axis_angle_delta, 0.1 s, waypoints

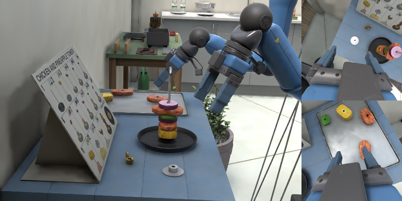R 525 -234 107, 58 -24 -78, -38 -92 0, 66. L 503 325 199, 46 4 -88, 10 -100 0, 94. Base. Camera 778 1197 474, -14 -94 -30, -99 14 3

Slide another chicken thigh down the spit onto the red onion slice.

right position: 0.3 -4.9 -2.2; rotation: -0.19 -0.27 -0.94 2.3
left position: 0.0 0.0 0.0
base: 0.1 0.0 0.0
